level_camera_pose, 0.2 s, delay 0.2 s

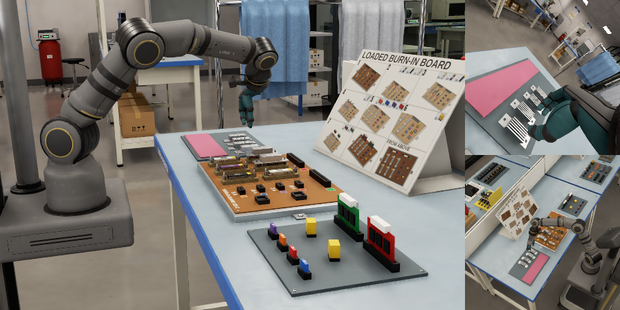R 32 299 1429, 1 100 1, -25 0 97, 29, tips 13 18 104, 18 60 105, 3 60 106. Base. Camera 1185, -1 26 96, 100 3 0
R508575607501600501475500597029t500500500i500500500m500500500 B500500500

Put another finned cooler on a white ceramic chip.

R502577634501600500476500597029i499500500
